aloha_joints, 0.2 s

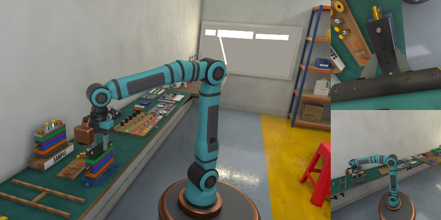R joints -23 -1 104 0 77 -44, 592 227 932, 0 0 -100, -92 39 0, 43. Base. Camera 435 1218 1442, -11 -94 -32, -99 9 6
[-0.405, -0.025, 1.820, -0.001, 1.344, -0.764, 0.39, 0.000, 0.000, 0.000]

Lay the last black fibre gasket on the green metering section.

[-0.404, -0.023, 1.828, -0.001, 1.334, -0.765, 0.35, 0.000, 0.000, 0.000]
